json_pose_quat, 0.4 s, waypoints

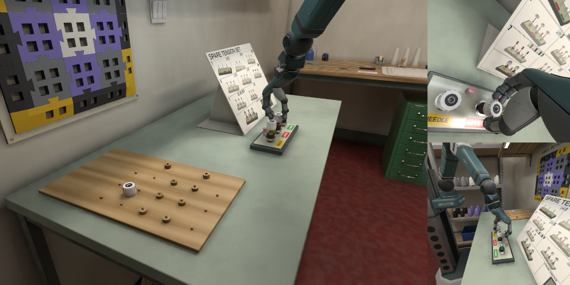R 419 -464 83, -29 3 -96, 79 -56 -26, 36, tips 15 21 124, 24 73 125, 7 73 125. Base. Camera 316 395 375, 32 -85 -42, -93 -36 0
{"arm": {"position": [0.419, -0.464, 0.083], "rotation": [0.083, -0.874, -0.462, 0.124], "gripper": 0.036, "thumb": [0.015, 0.021, 0.124], "index": [0.024, 0.073, 0.125], "middle": [0.007, 0.073, 0.125]}, "base": [0.000, 0.000, 0.000]}

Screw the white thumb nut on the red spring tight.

{"arm": {"position": [0.419, -0.462, 0.083], "rotation": [0.001, -0.764, -0.609, 0.214], "thumb": [0.016, 0.021, 0.124]}, "base": [0.000, 0.000, 0.001]}
